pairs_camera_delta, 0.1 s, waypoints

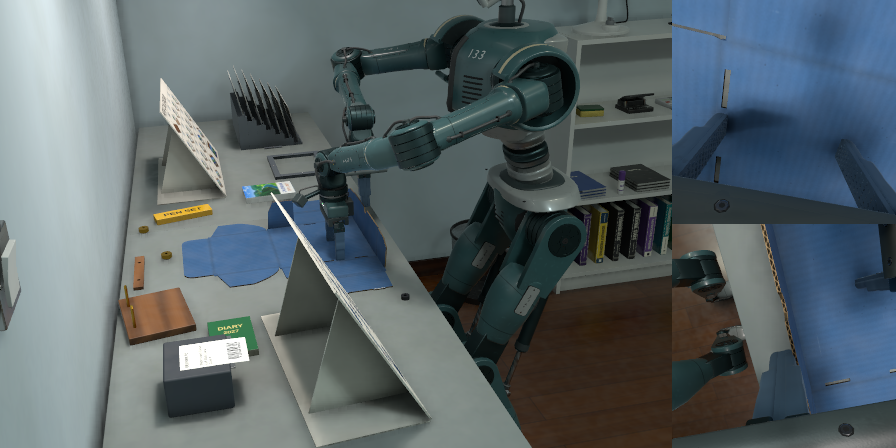R 73 -56 1901, 7 96 26, -98 12 -16, 0. L -2 51 1811, 4 92 40, -21 -38 90, 99. Base. Camera 786, -4 -92 -40

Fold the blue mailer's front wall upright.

R: position x=-38 y=+8 z=+11 rotation rx=+1.5 ry=+0.1 rz=+0.5 | L: position x=+2 y=+13 z=+5 rotation rx=+0.1 ry=+0.4 rz=+0.1 grip=+1 | base forward=+0 left=+0 turn_left=+0.0
